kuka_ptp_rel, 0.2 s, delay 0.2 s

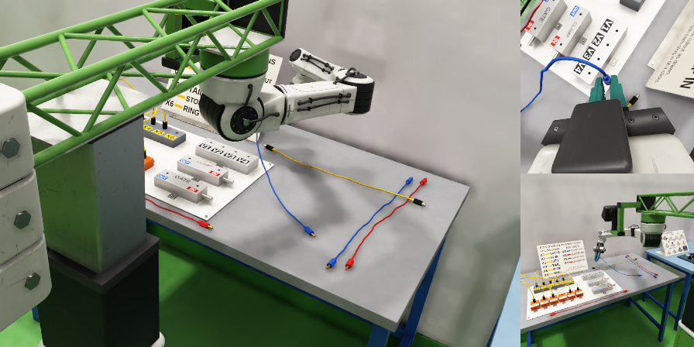R joints 30 85 -97 84 127 -75 -84, 827 175 981, -43 49 -76, 75 66 0, 15. Torso joints 471. Base. Camera -636 -584 1813, 76 39 -53, 50 -86 8

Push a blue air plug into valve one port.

PTP_REL {A1 -0.83, A2 2.22, A3 -3.97, A4 9.00, A5 -3.76, A6 14.21, A7 12.21}
GRIP(0.0)
